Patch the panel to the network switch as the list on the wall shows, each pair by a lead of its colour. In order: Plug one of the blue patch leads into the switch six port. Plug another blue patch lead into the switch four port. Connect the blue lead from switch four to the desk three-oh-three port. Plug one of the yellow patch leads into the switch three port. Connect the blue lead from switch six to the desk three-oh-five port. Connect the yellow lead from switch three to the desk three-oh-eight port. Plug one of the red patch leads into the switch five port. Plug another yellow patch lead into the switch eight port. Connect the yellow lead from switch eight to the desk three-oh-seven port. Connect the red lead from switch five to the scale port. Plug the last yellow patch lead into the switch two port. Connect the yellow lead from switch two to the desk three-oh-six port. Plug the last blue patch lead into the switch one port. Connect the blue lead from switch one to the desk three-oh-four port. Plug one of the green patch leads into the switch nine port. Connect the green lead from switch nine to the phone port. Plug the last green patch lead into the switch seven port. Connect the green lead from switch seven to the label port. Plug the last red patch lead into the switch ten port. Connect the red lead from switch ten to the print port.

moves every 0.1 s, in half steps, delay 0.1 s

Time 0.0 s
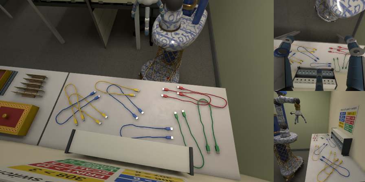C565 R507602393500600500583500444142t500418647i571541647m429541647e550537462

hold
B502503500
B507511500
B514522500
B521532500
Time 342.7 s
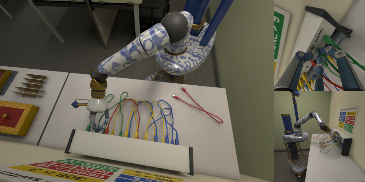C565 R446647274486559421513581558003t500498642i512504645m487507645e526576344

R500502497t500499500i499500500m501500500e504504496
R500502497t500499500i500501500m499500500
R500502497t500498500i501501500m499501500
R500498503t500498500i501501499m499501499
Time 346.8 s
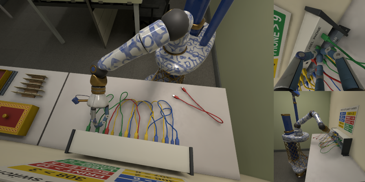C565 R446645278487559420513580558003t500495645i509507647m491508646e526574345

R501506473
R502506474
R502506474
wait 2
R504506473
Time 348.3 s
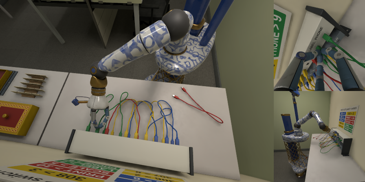C565 R447645277487560421512580558004t500496644i510509647m490509647e527575345

hold
hold
R501504487
R500502494t500496500i495494496m505495497
R500500497t500489502i502499498m498499499
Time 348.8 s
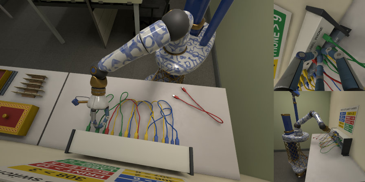C565 R447645277487560421512580558003t500497644i510508647m490508647e526574345

Rt500485502i507502499m493502500
R500500497t500488502i507503500m492503501
R499500501i507503501m492503501
R497500506m497502500
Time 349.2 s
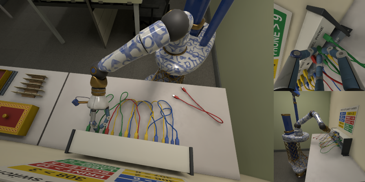C565 R447645276488559420512581558021t500482646i516509646m484509647e526574345

R499500507i501500500
Rm501500500e503504494
hold
hold
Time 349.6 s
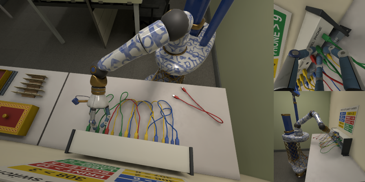C565 R447646278488559420512581557024t500480647i518510647m482510646e526575345

hold
hold
hold
R503486514
R505470530500496500500
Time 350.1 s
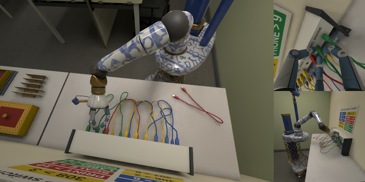C565 R447645278488559420512581557024t500480647i518510647m483510647e526575345

R504458542501482501500
R505456547501466501500
R521456550504450501500
R542462551508442500500e466498520
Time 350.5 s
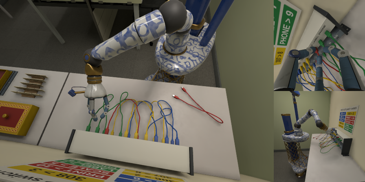C565 R450635288506560420497580560024t500480647i518510647m483510647e522569351

R570480545513444501500
R594498535516450504500
R609508527519456507500
R615514522519458507500e559476496
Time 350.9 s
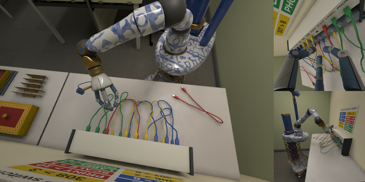C565 R470634297531568434472573562024t500480647i518510647m483510647e526565353

R619516520519458510500e568476496
R618516522517458511500e572472503
R618516522517460511500e572472511
R616516520516460512500e575472517
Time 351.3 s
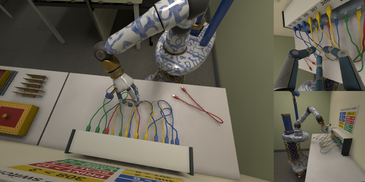C565 R496637302542579454448562559024t500480647i518510647m483510647e542558354

R618514522514460514500e575472523
R618514522513460515500
R618516522512458517500
R621516522512458517500
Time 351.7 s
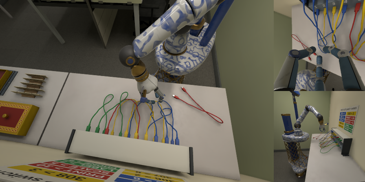C565 R519641307543586472428551547024t500480647i518510647m483510647e555553359

R618516522510462518500
R618514522507462518500e562482548
R618514522506460517500
R618516522506460517500
